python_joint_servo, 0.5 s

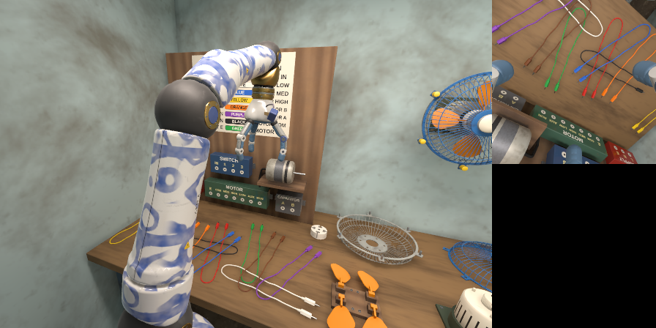R joints 24 12 1 64 1 108 -100, 426 -151 370, -5 5 -100, 23 97 4, 117, tips 0 -67 147, 57 33 147, -57 33 147. Torso joints 447. Base. Camera -178 -149 547, 94 5 -33, 6 -100 2
arm.servo_j([0.421, 0.213, 0.015, 1.118, 0.026, 1.876, -1.742])
arm.gripper.move(0.117)
arm.move_thumb(0.000, -0.067, 0.147)
arm.move_index(0.057, 0.033, 0.147)
arm.move_middle(-0.057, 0.033, 0.147)
torso.move(0.447)
base.move(0.000, 0.000, 0.000)

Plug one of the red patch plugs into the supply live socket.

arm.servo_j([0.435, 0.271, -0.022, 1.047, 0.105, 1.961, -1.503])
arm.gripper.move(0.081)
arm.move_thumb(0.000, -0.054, 0.147)
arm.move_index(0.038, 0.022, 0.147)
arm.move_middle(-0.038, 0.022, 0.147)
